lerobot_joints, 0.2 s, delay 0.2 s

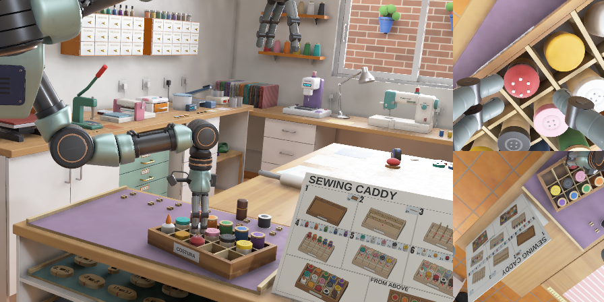R joints 106 -22 10 7 -115 -66, 625 3 1413, 0 0 -100, 0 100 0, 126, tips 0 -75 146, 12 74 147, -12 74 147. L joints 21 -6 79 -5 -100 -101, 536 195 939, 1 -1 -100, 21 98 -1, 43, tips 0 30 145, 12 -29 147, -12 -29 147. Torso joints 882. Base. Camera 68 -1111 1436, 37 90 -21, 93 -36 7
{"right_j1.pos": 106.1, "right_j2.pos": -22.2, "right_j3.pos": 10.4, "right_j4.pos": 6.5, "right_j5.pos": -115.2, "right_j6.pos": -65.8, "right_grip.pos": 100, "right_thumb_x.pos": 0.0, "right_thumb_y.pos": -74.9, "right_thumb_z.pos": 145.6, "right_index_x.pos": 11.5, "right_index_y.pos": 73.7, "right_index_z.pos": 146.7, "right_middle_x.pos": -11.5, "right_middle_y.pos": 73.7, "right_middle_z.pos": 146.7, "left_j1.pos": 21.5, "left_j2.pos": -5.7, "left_j3.pos": 79.4, "left_j4.pos": -4.7, "left_j5.pos": -100.3, "left_j6.pos": -101.2, "left_grip.pos": 34, "left_thumb_x.pos": 0.0, "left_thumb_y.pos": 30.2, "left_thumb_z.pos": 145.3, "left_index_x.pos": 11.5, "left_index_y.pos": -29.5, "left_index_z.pos": 146.6, "left_middle_x.pos": -11.5, "left_middle_y.pos": -29.4, "left_middle_z.pos": 146.8, "t1.pos": 881.7, "forward.pos": 0.0, "left.pos": 0.0, "turn_left.pos": 0.0}

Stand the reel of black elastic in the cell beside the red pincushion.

{"right_j1.pos": 106.1, "right_j2.pos": -22.2, "right_j3.pos": 10.3, "right_j4.pos": 6.6, "right_j5.pos": -115.1, "right_j6.pos": -65.8, "right_grip.pos": 100, "right_thumb_x.pos": 0.0, "right_thumb_y.pos": -74.9, "right_thumb_z.pos": 145.6, "right_index_x.pos": 11.5, "right_index_y.pos": 73.6, "right_index_z.pos": 146.8, "right_middle_x.pos": -11.5, "right_middle_y.pos": 73.6, "right_middle_z.pos": 146.8, "left_j1.pos": 18.5, "left_j2.pos": 5.3, "left_j3.pos": 88.7, "left_j4.pos": 5.9, "left_j5.pos": -106.8, "left_j6.pos": -102.2, "left_grip.pos": 34, "left_thumb_x.pos": 0.0, "left_thumb_y.pos": 30.0, "left_thumb_z.pos": 145.3, "left_index_x.pos": 11.5, "left_index_y.pos": -29.7, "left_index_z.pos": 146.5, "left_middle_x.pos": -11.5, "left_middle_y.pos": -29.5, "left_middle_z.pos": 146.8, "t1.pos": 881.6, "forward.pos": -0.1, "left.pos": -0.1, "turn_left.pos": 0.0}
